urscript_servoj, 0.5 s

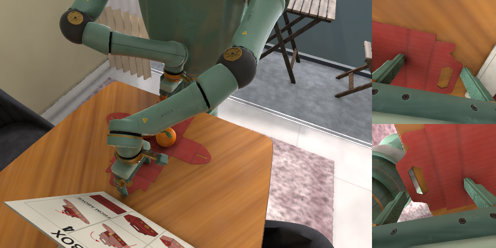R joints 79 2 -115 115 -151 94 6, 257 26 751, 5 0 -100, 100 -5 5, 110. L joints 85 6 -106 50 114 -80 -23, 582 71 753, -2 0 -100, 100 -4 -2, 108. Torso joints 276. Camera 827 304 1386, -60 -22 -77, -42 91 6
servoj([1.3810, 0.0276, -2.0115, 2.0018, -2.6392, 1.6458, 0.1132]) # right
rq_move(1) # right
servoj([1.4890, 0.0991, -1.8503, 0.8758, 1.9820, -1.4048, -0.4007]) # left
rq_move(4) # left
set_torso([0.276])

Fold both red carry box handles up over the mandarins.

servoj([1.3677, 0.1245, -1.9952, 2.0545, -2.6923, 1.5475, 0.1153]) # right
rq_move(0) # right
servoj([1.4737, 0.1866, -1.7958, 0.9618, 1.9929, -1.3446, -0.4582]) # left
